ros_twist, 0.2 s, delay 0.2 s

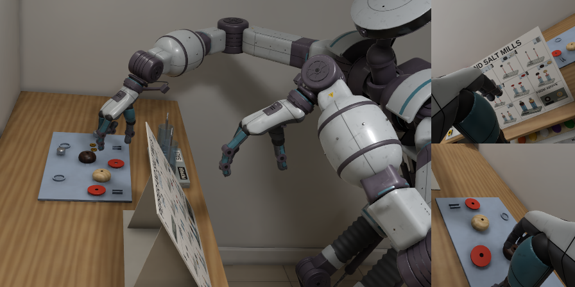R 799 -298 69, 0 0 -100, 89 45 0, 52, tips 21 9 153, 21 107 154, 9 54 93. L 563 211 251, 0 0 -100, -100 0 0, 119, tips 22 14 152, 30 -130 154, 6 -130 154. Base. Camera 1065 1231 809, -33 -85 -42, -94 30 13

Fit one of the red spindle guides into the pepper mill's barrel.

right_twist: {linear: {x: 0.001, y: 0.072, z: -0.100}, angular: {x: 0.00, y: 0.00, z: 0.00}}
right_gripper: {position: 0.036}
right_thumb: {thumb_x: 0.005, thumb_y: 0.017, thumb_z: -0.026}
right_index: {index_x: 0.004, index_y: -0.010, index_z: -0.018}
right_middle: {middle_x: 0.000, middle_y: 0.000, middle_z: 0.000}
left_twist: {linear: {x: 0.000, y: 0.000, z: 0.000}, angular: {x: 0.00, y: 0.00, z: 0.00}}
left_gripper: {position: 0.119}
left_thumb: {thumb_x: 0.000, thumb_y: 0.000, thumb_z: 0.000}
left_index: {index_x: 0.000, index_y: 0.000, index_z: 0.000}
left_middle: {middle_x: 0.000, middle_y: 0.000, middle_z: 0.000}
cmd_vel: {linear: {x: 0.000, y: 0.000}, angular: {z: 0.00}}
